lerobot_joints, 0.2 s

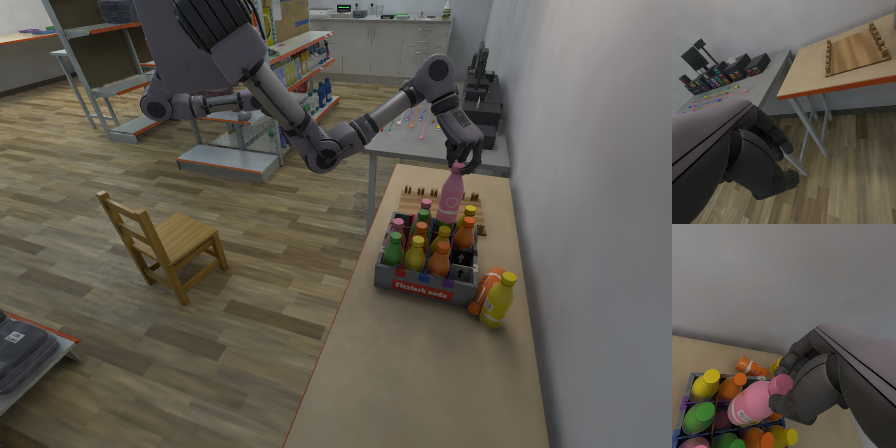R joints 26 -4 93 -40 -102 56, 535 -339 1106, -1 0 -100, 35 -94 0, 21, tips 15 29 124, 22 64 125, 5 65 125, -12 43 55, -28 40 51. L joints -42 12 135 10 -52 8, 267 276 965, 5 -11 -99, -100 3 -5, 20, tips 15 -29 124, 22 -64 125, 5 -65 125, -11 -41 66, -27 -38 60. Torso joints 618. Base. Camera 1 -901 1496, 27 74 -62, 93 -36 -2
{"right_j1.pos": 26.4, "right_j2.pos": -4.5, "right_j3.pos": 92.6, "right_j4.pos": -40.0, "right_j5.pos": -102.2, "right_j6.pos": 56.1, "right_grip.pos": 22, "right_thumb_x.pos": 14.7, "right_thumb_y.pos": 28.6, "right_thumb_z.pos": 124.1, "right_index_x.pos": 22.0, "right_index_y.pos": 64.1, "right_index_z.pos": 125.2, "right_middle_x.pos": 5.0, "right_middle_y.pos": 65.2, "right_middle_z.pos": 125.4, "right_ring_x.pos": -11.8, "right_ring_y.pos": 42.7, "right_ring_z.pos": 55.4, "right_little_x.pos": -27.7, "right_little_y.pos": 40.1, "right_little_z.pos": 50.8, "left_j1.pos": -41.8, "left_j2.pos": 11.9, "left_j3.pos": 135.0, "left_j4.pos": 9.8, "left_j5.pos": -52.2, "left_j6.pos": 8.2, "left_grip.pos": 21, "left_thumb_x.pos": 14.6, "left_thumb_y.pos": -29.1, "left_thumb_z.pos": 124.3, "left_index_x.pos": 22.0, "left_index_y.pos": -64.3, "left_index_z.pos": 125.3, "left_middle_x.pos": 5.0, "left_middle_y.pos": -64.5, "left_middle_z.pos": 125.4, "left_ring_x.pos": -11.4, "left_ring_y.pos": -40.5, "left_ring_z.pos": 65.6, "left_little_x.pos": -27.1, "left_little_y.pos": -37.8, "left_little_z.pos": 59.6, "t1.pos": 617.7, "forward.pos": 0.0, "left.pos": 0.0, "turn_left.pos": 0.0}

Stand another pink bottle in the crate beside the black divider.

{"right_j1.pos": 23.0, "right_j2.pos": -4.2, "right_j3.pos": 88.1, "right_j4.pos": -39.2, "right_j5.pos": -96.0, "right_j6.pos": 60.8, "right_grip.pos": 7, "right_thumb_x.pos": 18.7, "right_thumb_y.pos": 59.4, "right_thumb_z.pos": 112.1, "right_index_x.pos": 21.0, "right_index_y.pos": 49.2, "right_index_z.pos": 120.2, "right_middle_x.pos": 5.0, "right_middle_y.pos": 49.2, "right_middle_z.pos": 118.4, "right_ring_x.pos": -11.6, "right_ring_y.pos": 42.4, "right_ring_z.pos": 55.8, "right_little_x.pos": -27.3, "right_little_y.pos": 39.3, "right_little_z.pos": 51.5, "left_j1.pos": -41.8, "left_j2.pos": 11.9, "left_j3.pos": 135.0, "left_j4.pos": 9.8, "left_j5.pos": -52.2, "left_j6.pos": 8.1, "left_grip.pos": 22, "left_thumb_x.pos": 14.7, "left_thumb_y.pos": -29.1, "left_thumb_z.pos": 124.3, "left_index_x.pos": 21.9, "left_index_y.pos": -65.0, "left_index_z.pos": 125.1, "left_middle_x.pos": 5.0, "left_middle_y.pos": -65.0, "left_middle_z.pos": 125.4, "left_ring_x.pos": -11.4, "left_ring_y.pos": -40.5, "left_ring_z.pos": 65.7, "left_little_x.pos": -27.3, "left_little_y.pos": -37.7, "left_little_z.pos": 59.7, "t1.pos": 617.7, "forward.pos": 0.0, "left.pos": 0.2, "turn_left.pos": 0.0}
